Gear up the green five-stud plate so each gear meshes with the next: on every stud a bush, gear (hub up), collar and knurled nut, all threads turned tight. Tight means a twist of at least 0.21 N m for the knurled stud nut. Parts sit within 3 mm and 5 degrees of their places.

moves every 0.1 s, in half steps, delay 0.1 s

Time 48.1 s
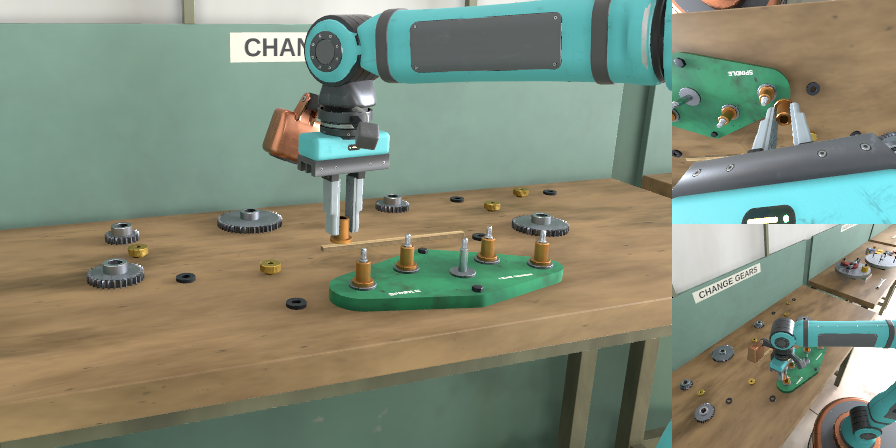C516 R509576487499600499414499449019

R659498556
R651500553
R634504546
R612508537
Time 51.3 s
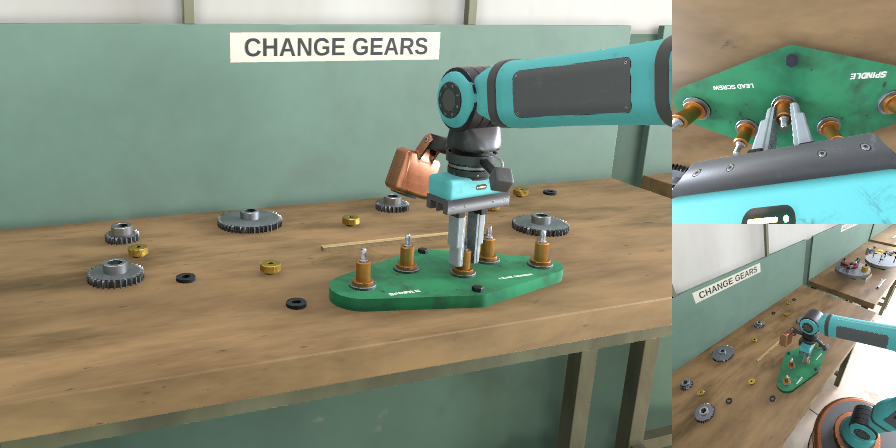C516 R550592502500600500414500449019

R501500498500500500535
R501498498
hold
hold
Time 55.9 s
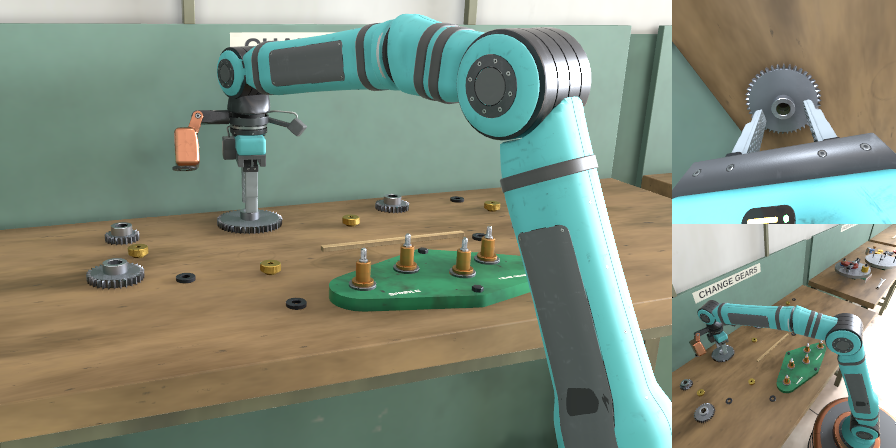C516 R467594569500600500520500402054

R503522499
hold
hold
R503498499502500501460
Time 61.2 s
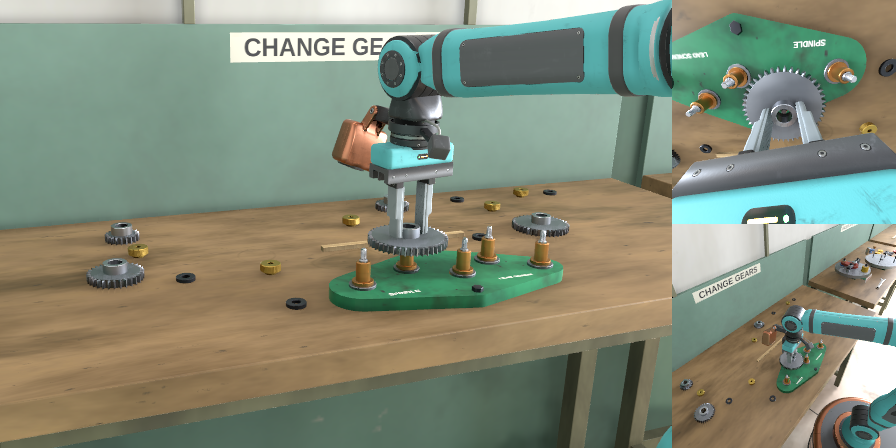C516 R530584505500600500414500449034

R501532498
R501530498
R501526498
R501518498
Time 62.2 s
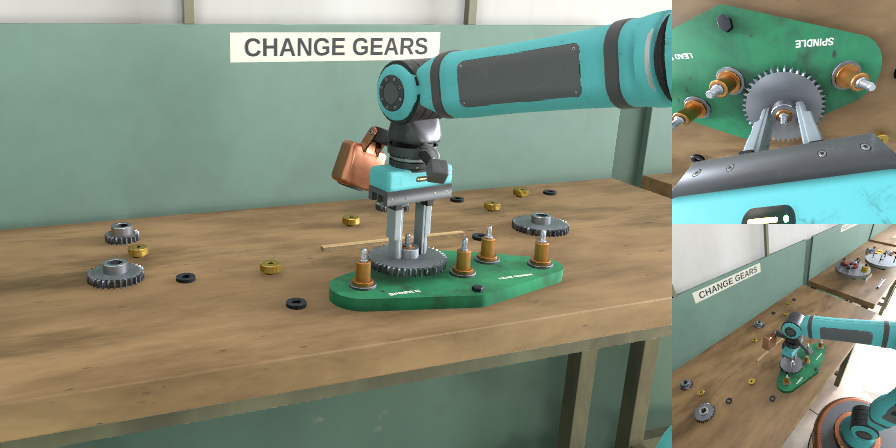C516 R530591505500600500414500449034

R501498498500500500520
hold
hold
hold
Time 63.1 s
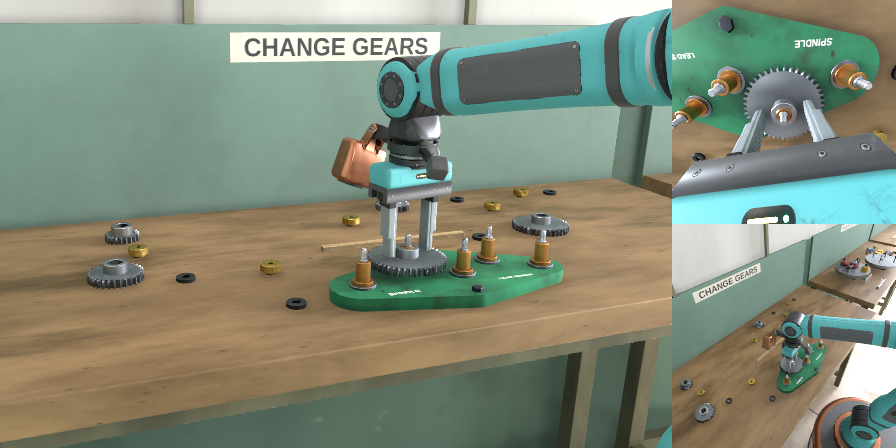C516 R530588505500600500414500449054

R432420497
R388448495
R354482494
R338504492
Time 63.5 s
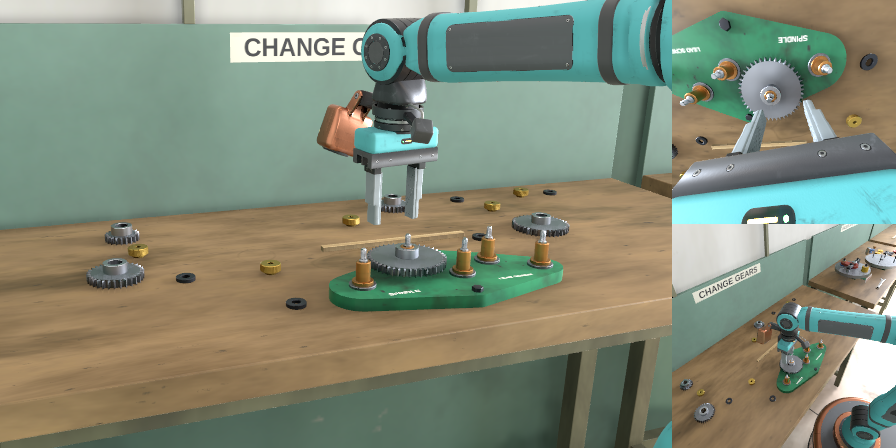C516 R522577505500600501414500449054

R332516490
R329520491
R329520491
R331522492
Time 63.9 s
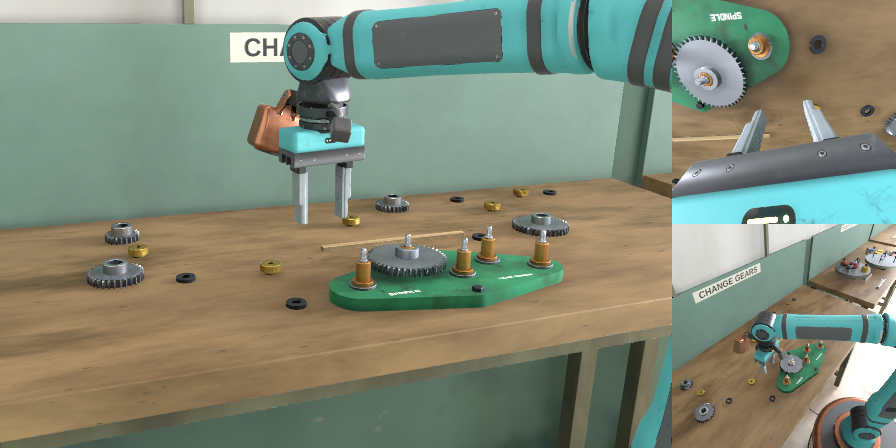C516 R493579504501600501414501449054

R331522492
R331522492
R329522493
R331522494
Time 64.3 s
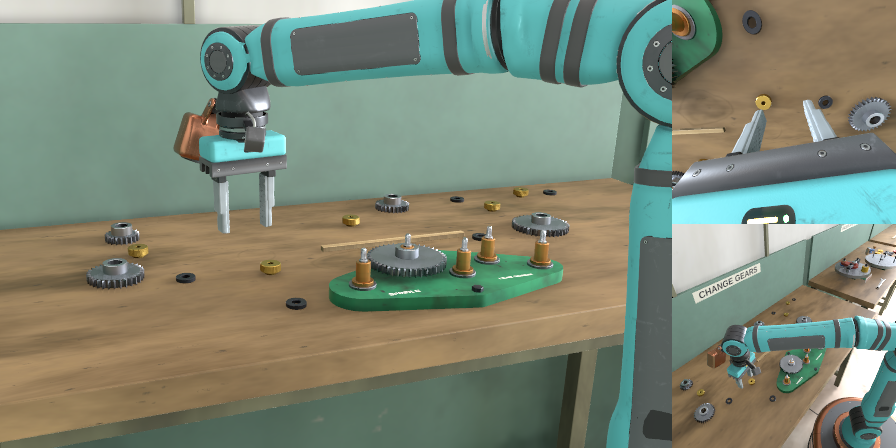C516 R469582503501600501414501449054

R335524493
R344524493
R363526494
R388526495
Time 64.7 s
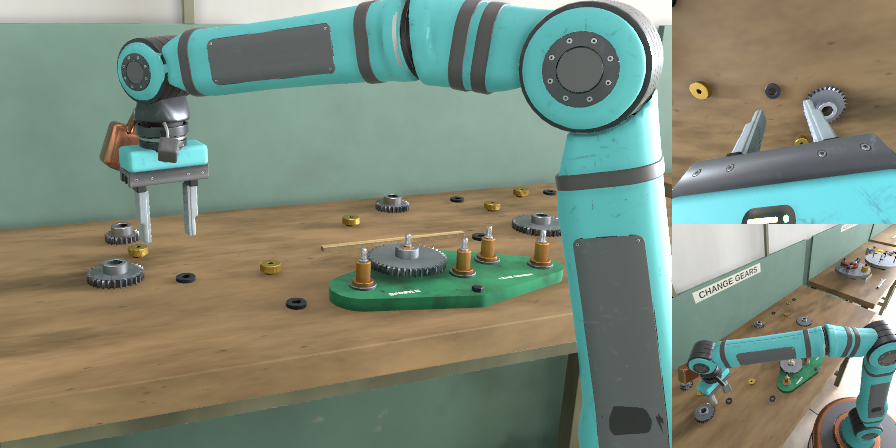C516 R439586502501600501414501449054

R422526497
R453524499
R477516498
hold
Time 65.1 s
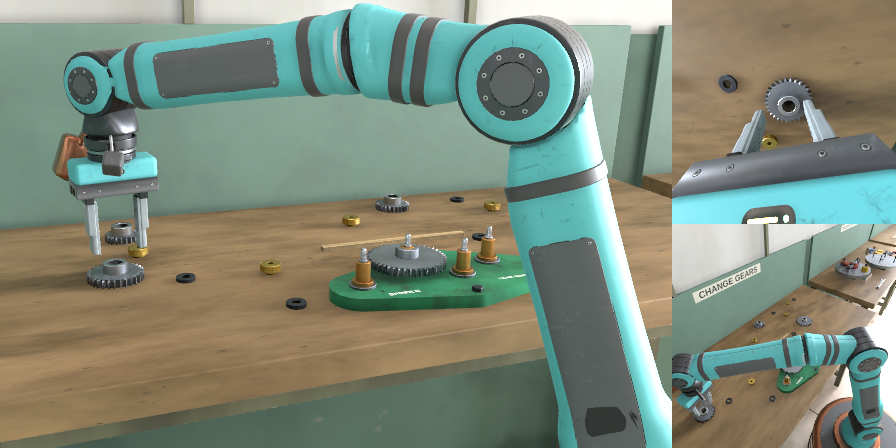C516 R427590501501600501414501449054

hold
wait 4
R504496501
hold
hold
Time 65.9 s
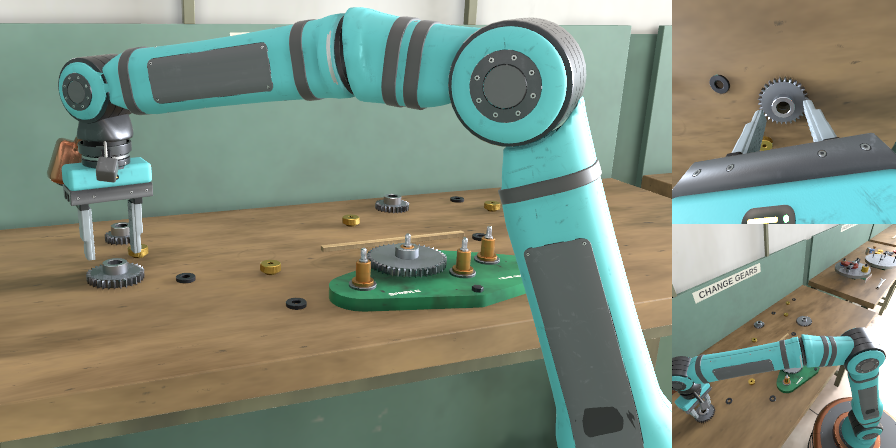C516 R426592501500600500414500449054

hold
R504510501
R504524501
R504532501
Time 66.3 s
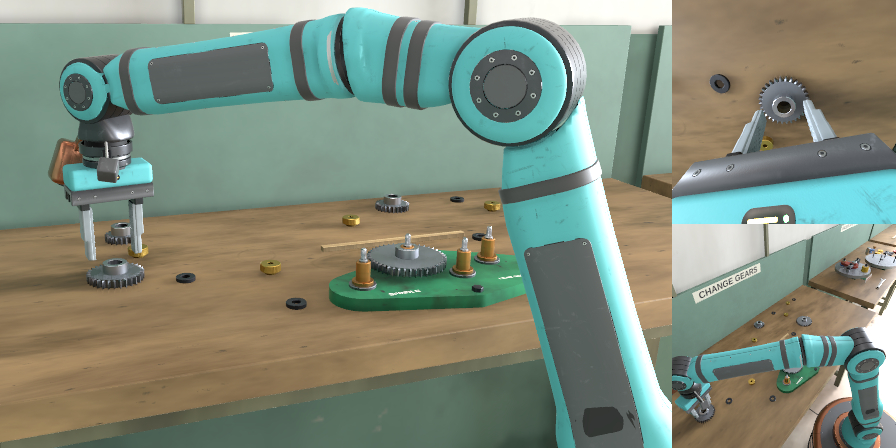C516 R426593502500600500414500449054

R504530501
R504520500
hold
hold
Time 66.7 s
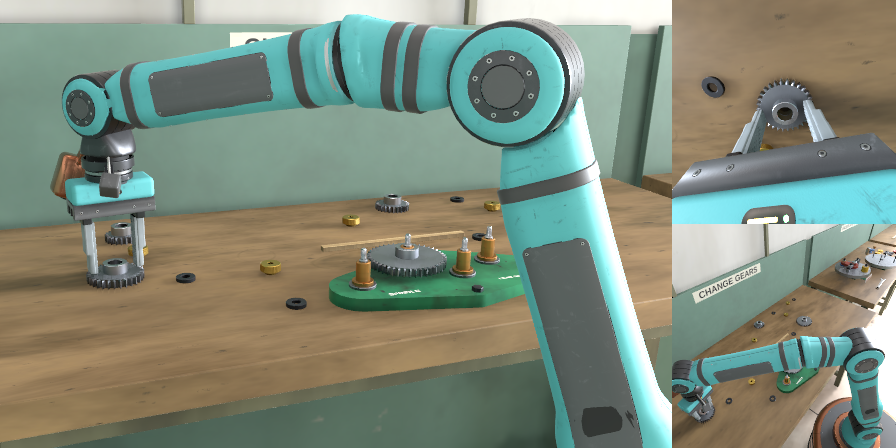C516 R426597502500600500414500449054

R503498499500500500460
R503496499500500500460
R502496501500500500460
R502496501500500500490
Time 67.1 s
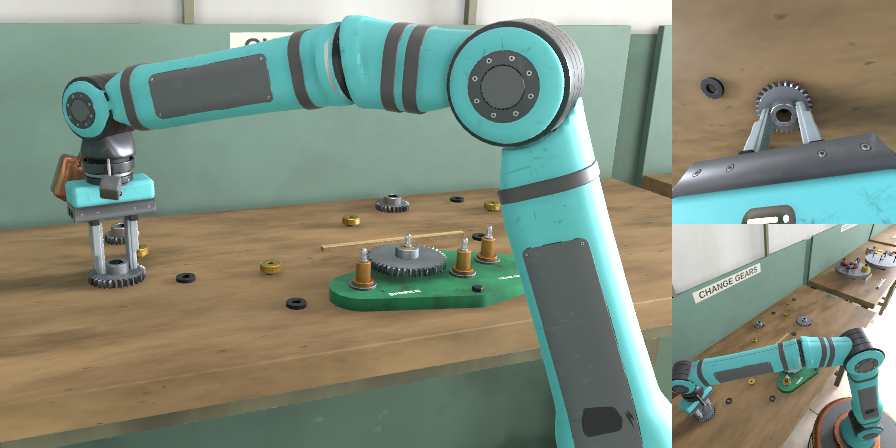C516 R426598502500600500414500449034

R502496501500500500490
R503496499500500500490
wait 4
R503484499
R504468500
R520440497
R543420493499498502500
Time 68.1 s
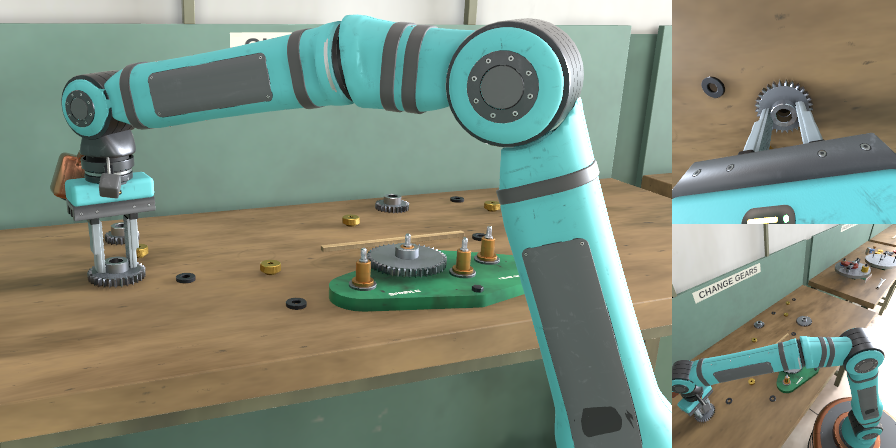C516 R426595502501600500414501449034

R585420486
R619432480
R646452478500498500500
R657464478
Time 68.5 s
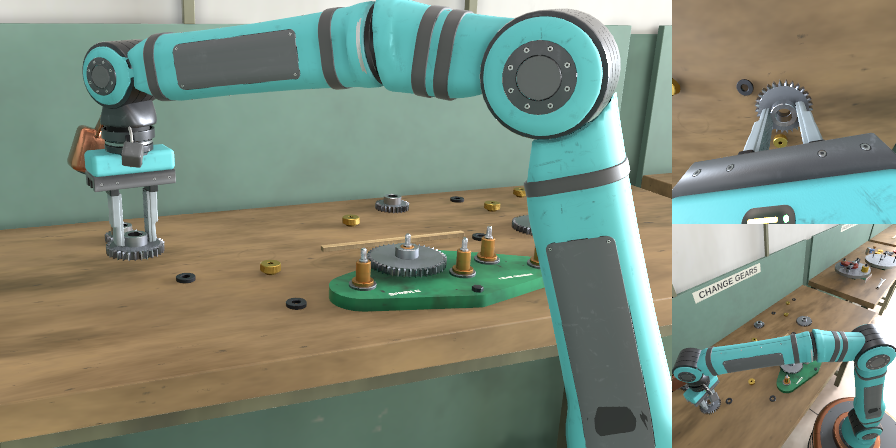C516 R437585500500600500414500448034

R660472477
R660474475501498498500
R662474475
R663474474500496500500
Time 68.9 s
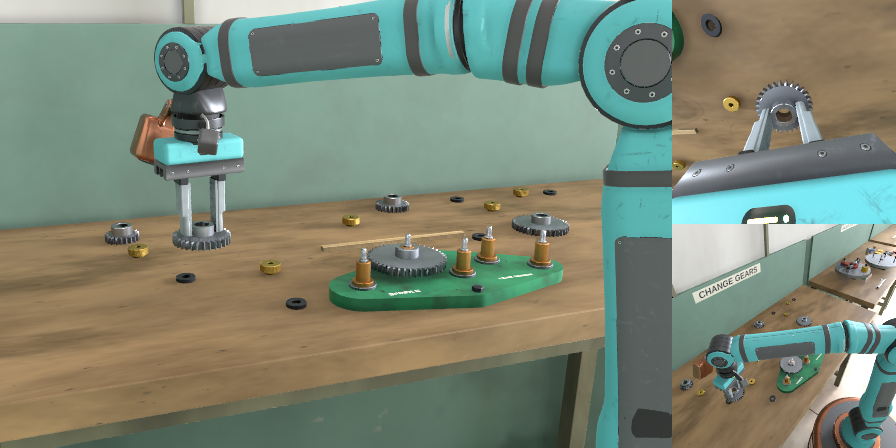C516 R464580496500600500415500448034

R663476474
R663476474
R658478476
R651480477501498498500
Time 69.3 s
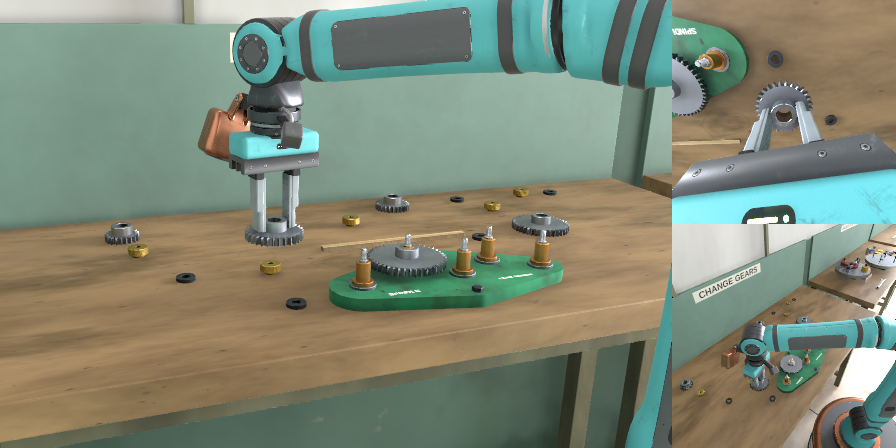C516 R490577493499600500416499446034

R630488480
R608494482
R575504489
R548510493
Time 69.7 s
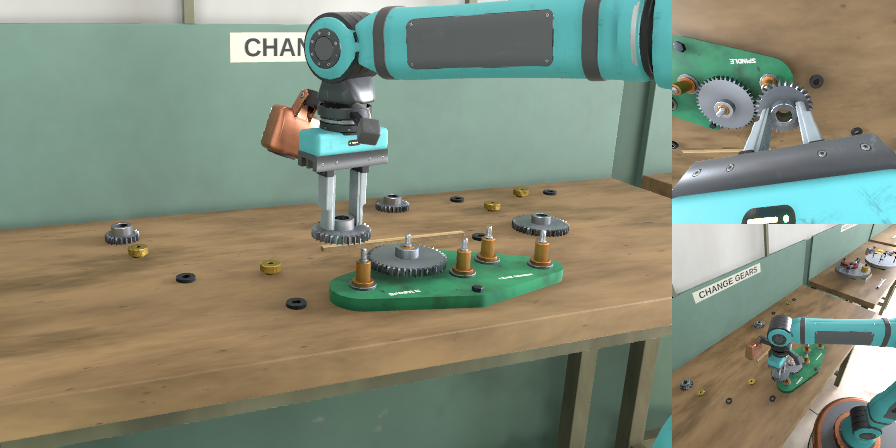C516 R510576490500600500416500446034

R525510497
hold
hold
hold
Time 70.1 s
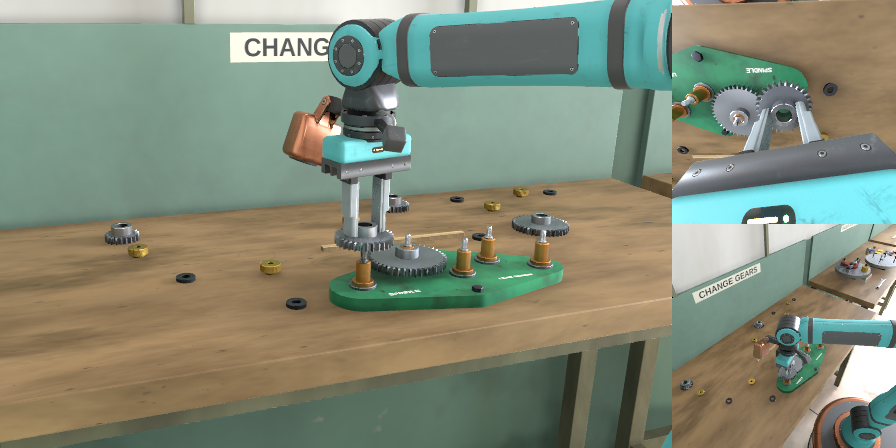C516 R514578489500600500416500446034

hold
hold
hold
R500496496
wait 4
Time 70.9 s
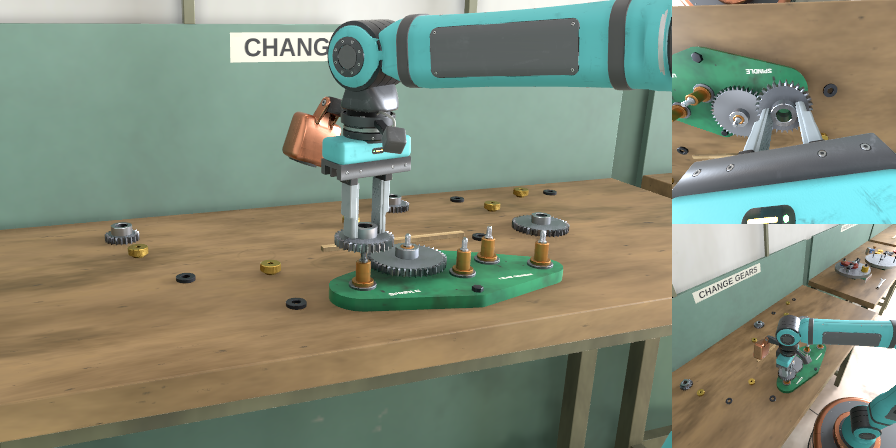C516 R514578489500600500416500446034

R503504499
R502514501
R502524501
R501530498
R501534498
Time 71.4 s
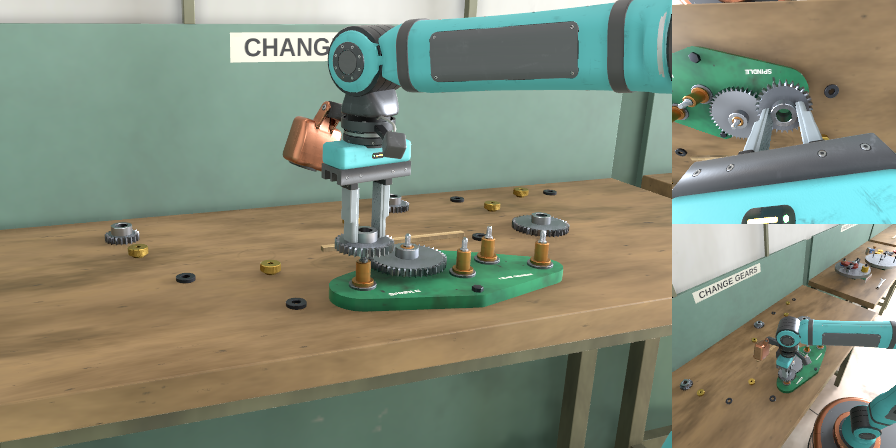C516 R514580489500600500416500446034

R501534498
R501534498
R501534498
R503530499
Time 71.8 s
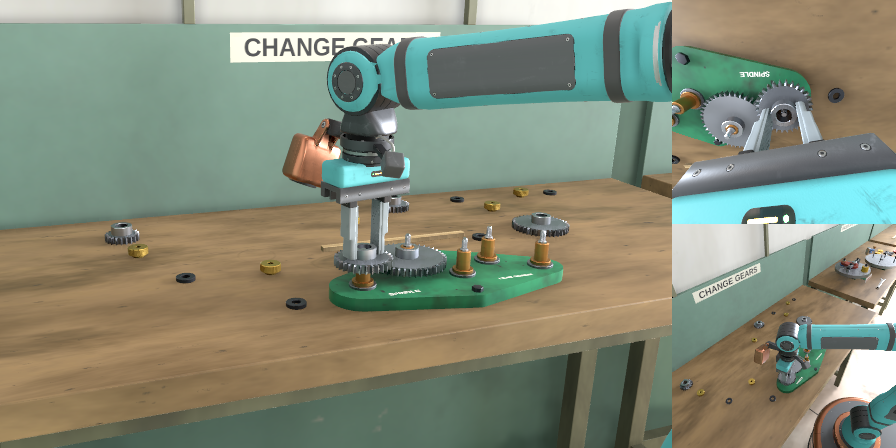C516 R514587489500600500416500446034

R503528499
R503520499
hold
hold
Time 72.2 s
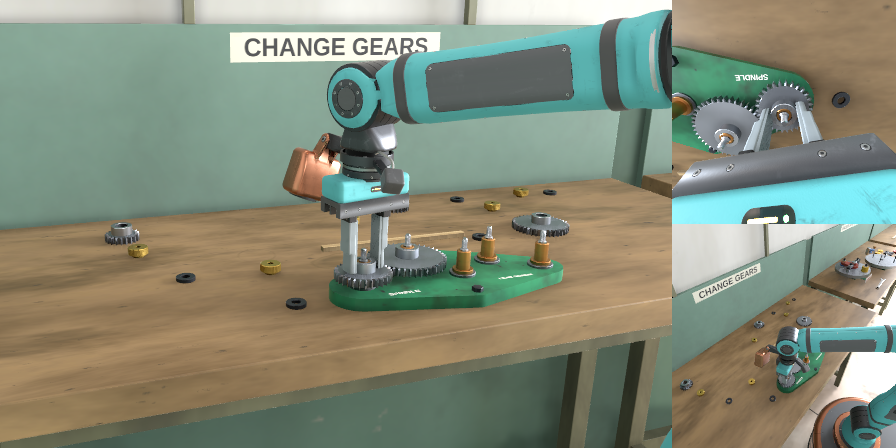C516 R514591489500600500416500446034

hold
R501500498500500500510
R501498498500500500520
hold
hold
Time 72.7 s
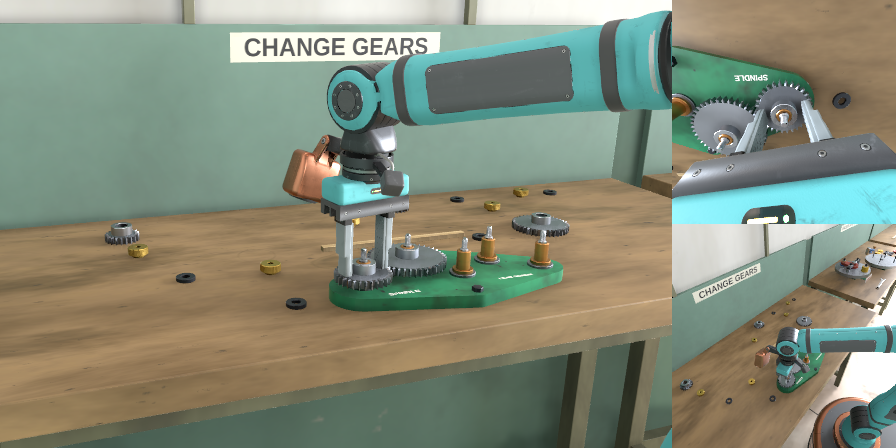C516 R514591489500600500416500446054

hold
hold
R503484499
R500466500500498500500
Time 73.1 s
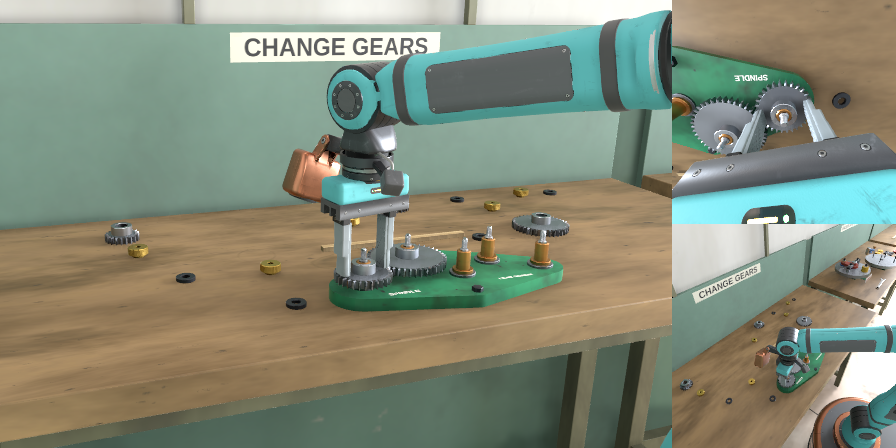C516 R514591489500600500416500446054

R497434503500492500500
R486412508500486500500
R450420528500480500500
R412444549500476500500
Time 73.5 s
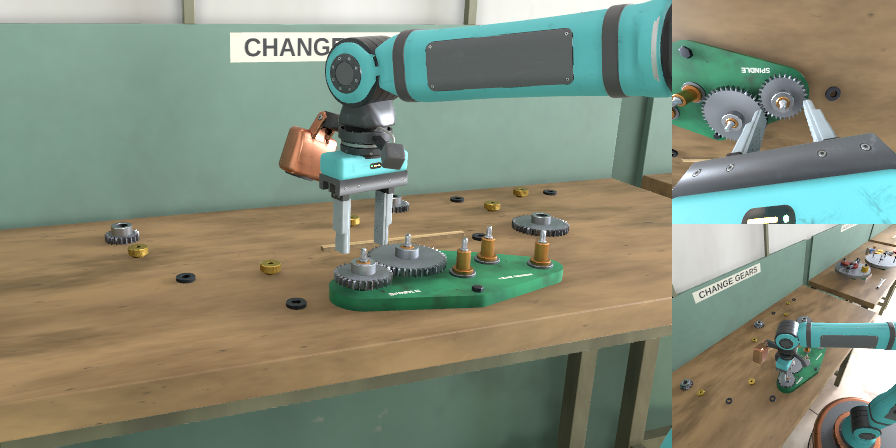C516 R513581490500600500419500442054

R379476568500472500500
R364498578500470500500
R360512578500470500500
R360516578500470500500
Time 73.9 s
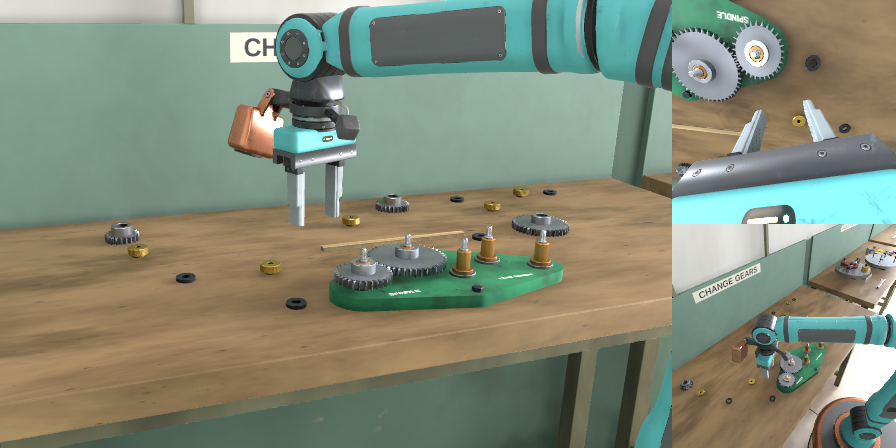C516 R491577502501600500430501429054

R360518578499472502500
R359520580499472502500
R359520580499472502500
R359520580500472500500
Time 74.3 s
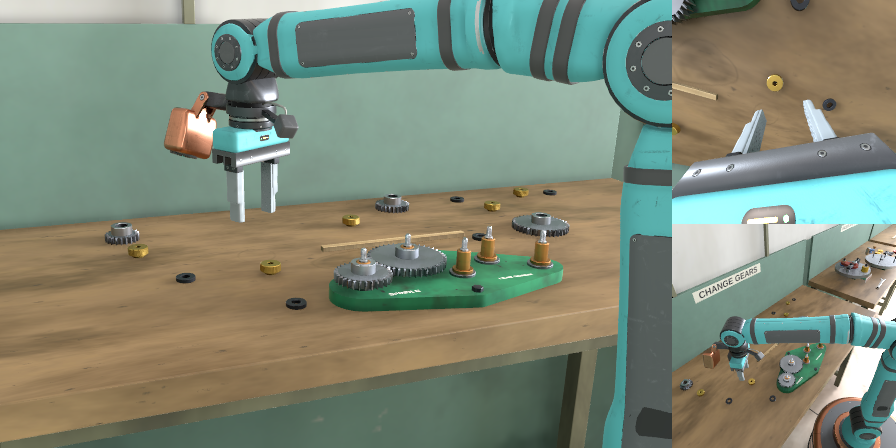C516 R472580513500600500440500420054

R362518579502470501500
R362518579501470503500
R362518579501470503500
R361518581499472502500
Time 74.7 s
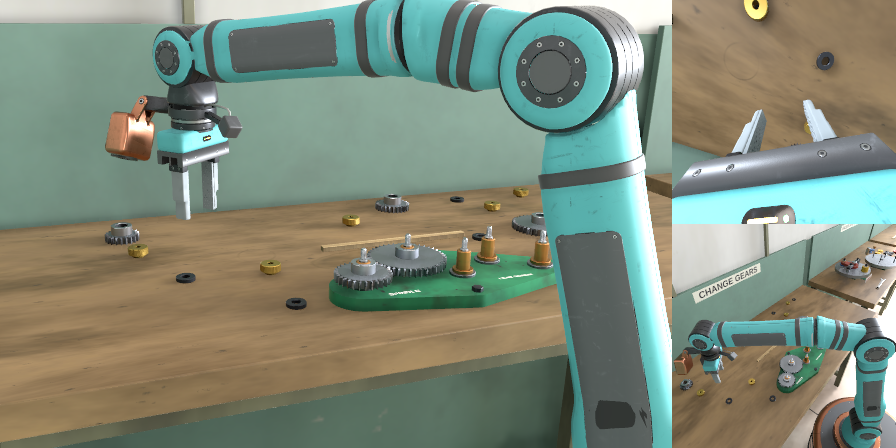C516 R446583527500600500456500410054

R366520579500472500500
R372520574500474500500
R392522563502480501500
R411524551501486503500
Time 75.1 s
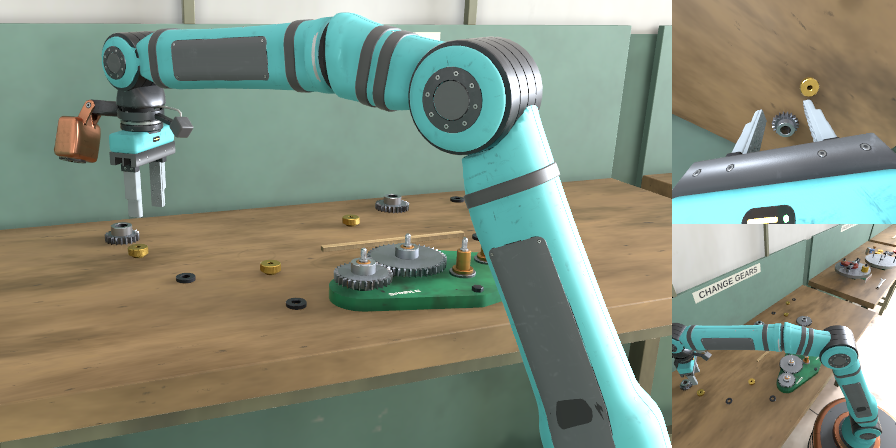C516 R427586538501600500468500405054

R439524534
R463522522
R483514511
hold
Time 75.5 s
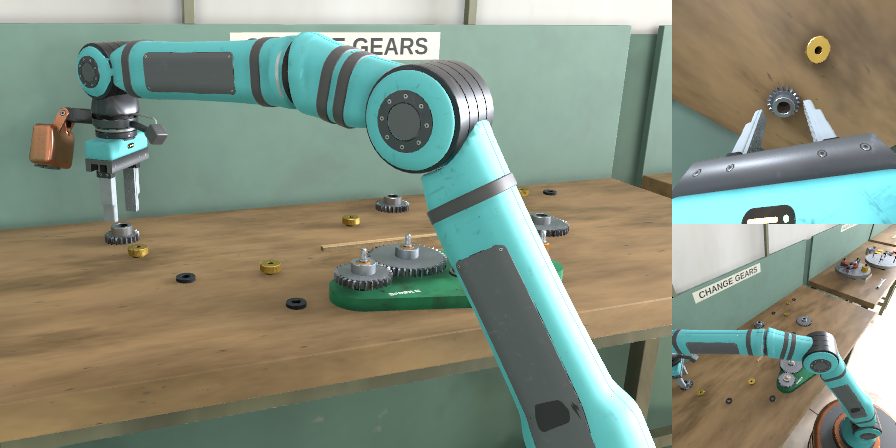C516 R417591544500600500473500404054

R500502500500500500500
hold
hold
hold
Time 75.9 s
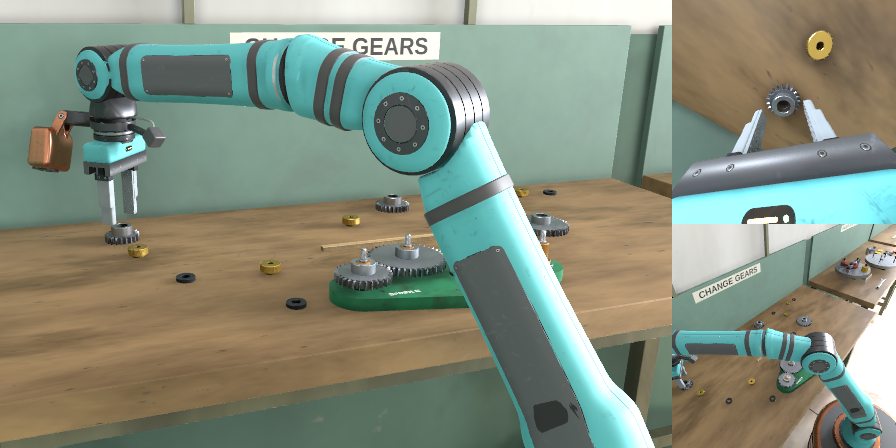C516 R416592544500600500473500404054

R503496499
hold
R503494499
R504494500
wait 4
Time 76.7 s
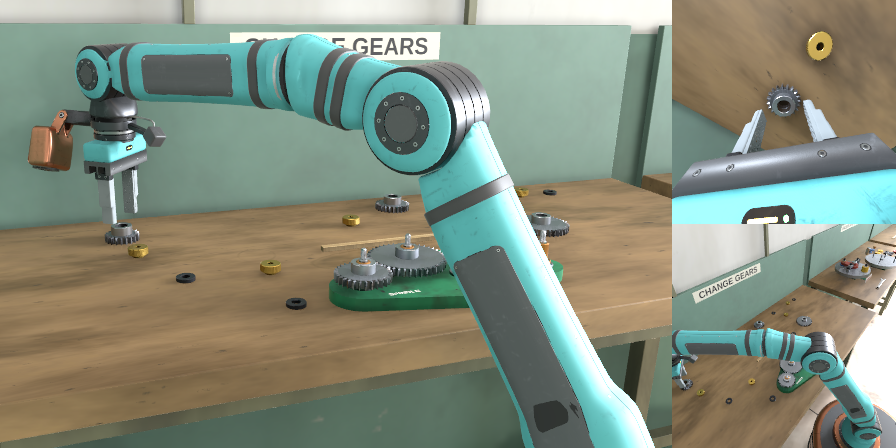C516 R416591544500600500473500404054

R503510499
R504524500
R504532500
R504530501
R503520499
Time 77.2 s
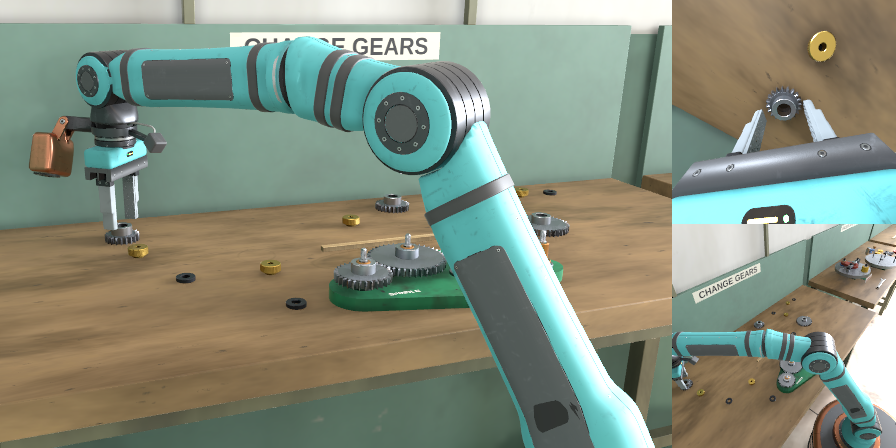C516 R417595544500600500473500404054

R503510499
hold
R503498499500500500460
R503498499500500500460
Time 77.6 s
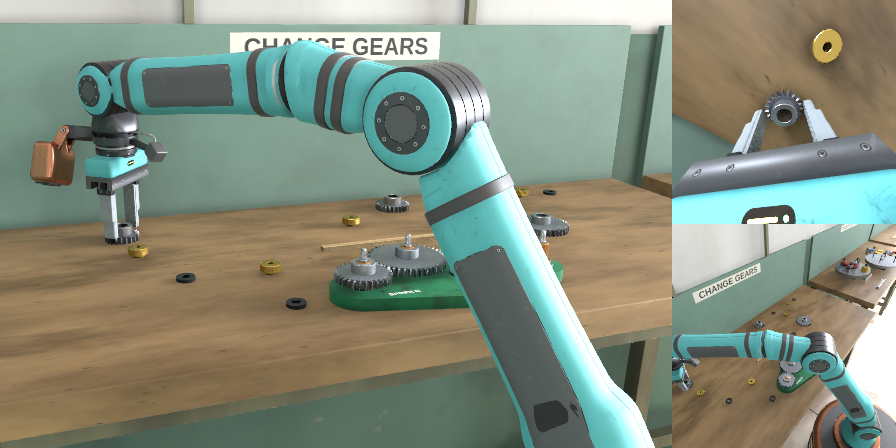C516 R417597544500600500473500404054

R503498499500500500460
R502496501500500500490
R503496499500500500490
R503496499500500500490
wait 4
R502482501
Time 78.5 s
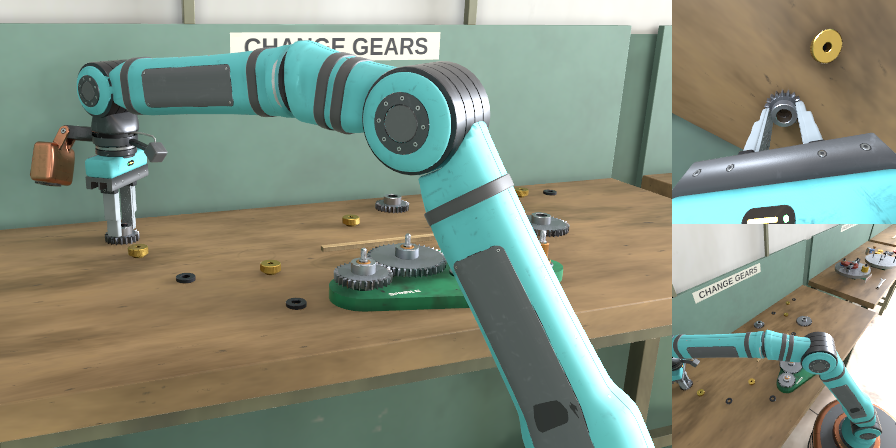C516 R417597544500600500473500404033

R507464498
R527438491499508502500
R557420481499516502500
R596424469502524501500
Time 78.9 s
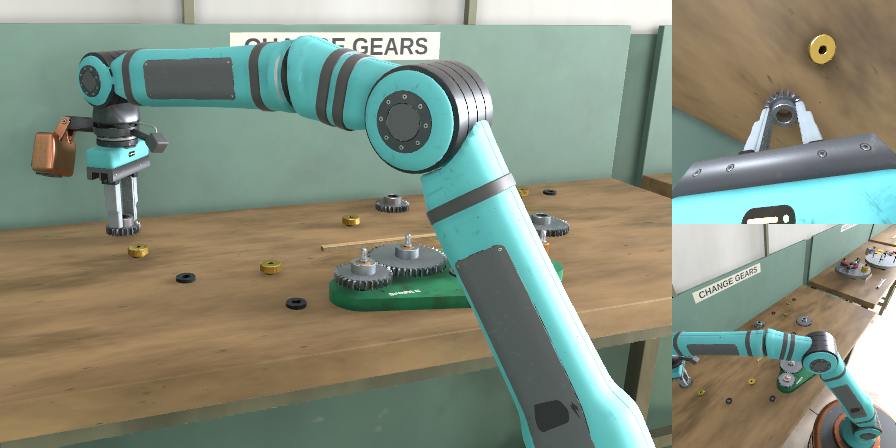C516 R420590543500600500470500405033

R630440459500526500500
R652460452500528500500
R664472448500530500500
R667478447500532500500
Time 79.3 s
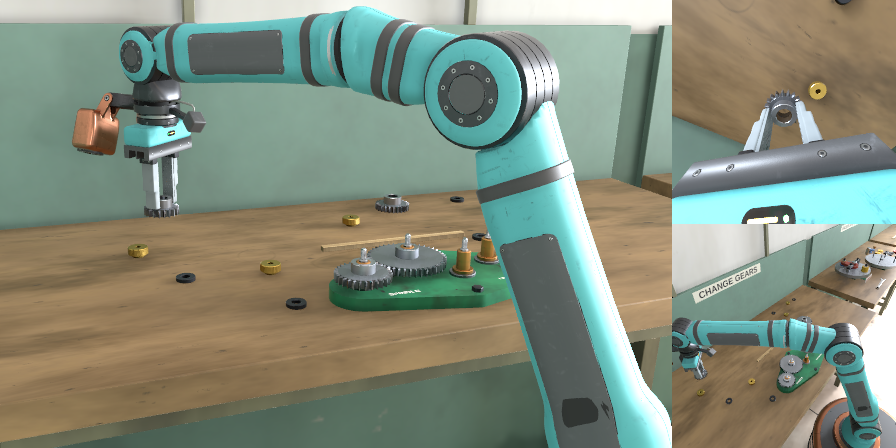C516 R441583537500600500455500410033

R667480445500532500500
R667482445500532500500
R667482445501530498500
R669482446501530498500
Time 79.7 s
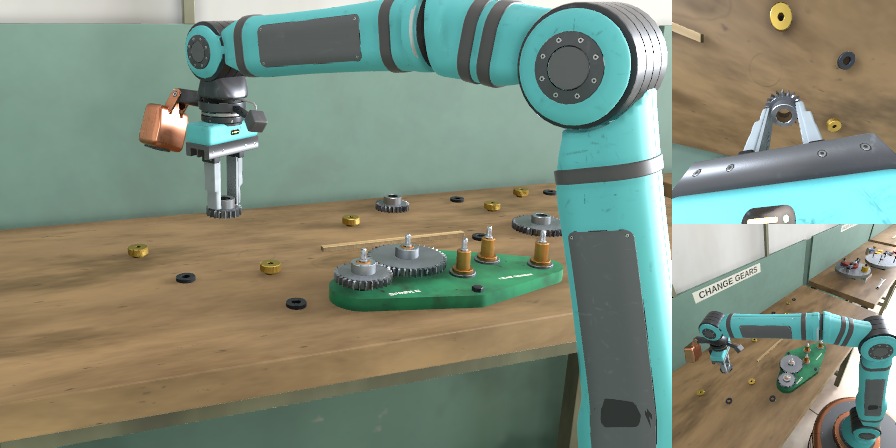C516 R468581528499600500440500420033

R667482445501530498500
R669482446500532500500
R667480445500532500500
R667480445500532500500
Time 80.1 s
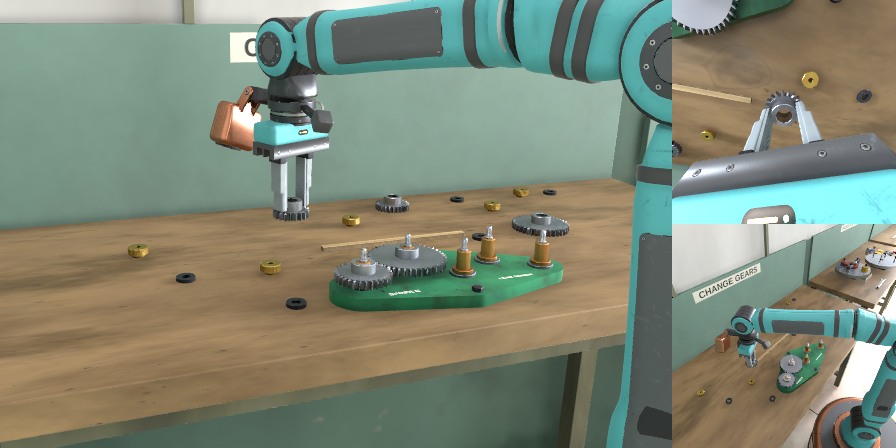C516 R494578520499600500427500431033

R667482445501530498500
R667484445499530497500
R667486447499530497500
R662488448500530500500
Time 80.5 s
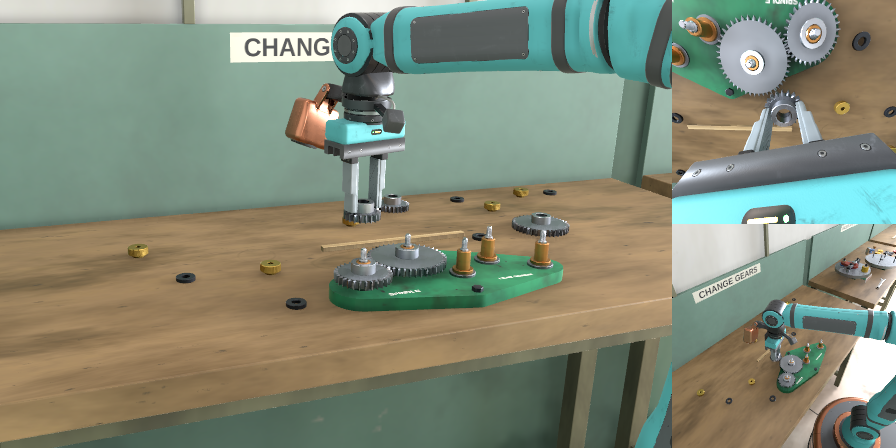C516 R521576512500600500417500444033

R658490448500528500500
R639496453501522498500
R617500460501516498500
R584508473
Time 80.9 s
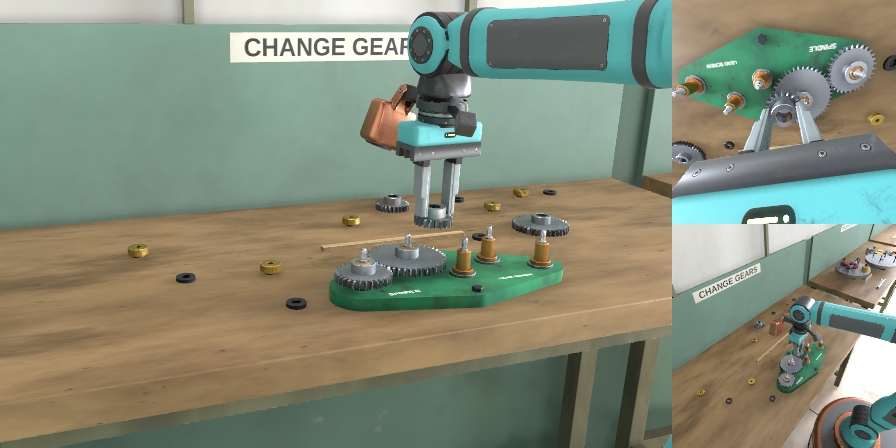C516 R542575505499600500411499455033

R554510483
R529508492
hold
R505500498
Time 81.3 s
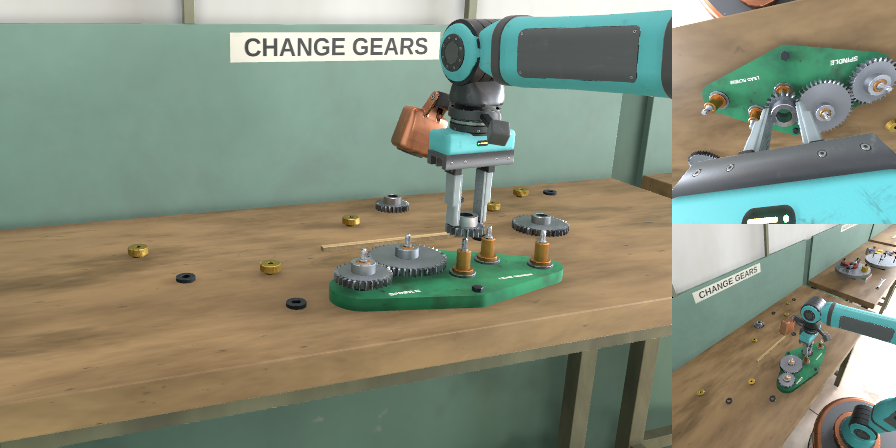C516 R550577502500600500409500458033

hold
hold
R501496498
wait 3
R499498497
hold
